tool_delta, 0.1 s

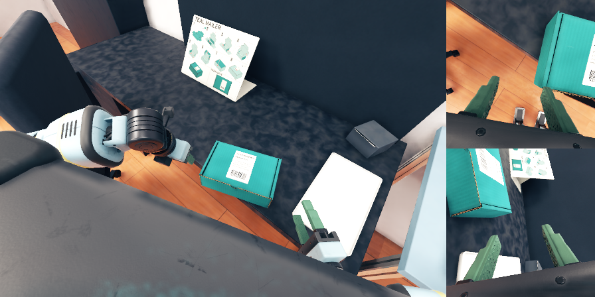R 201 483 161, -6 19 98, 7 -98 19, 60. L -129 483 331, 13 94 32, 94 -1 -35, 60. Base. Head 21 53. Camera 1384, 0 80 60, 100 0 0

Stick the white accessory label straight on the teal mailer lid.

R499500500500500500500 L498486497500502500500 B500500500
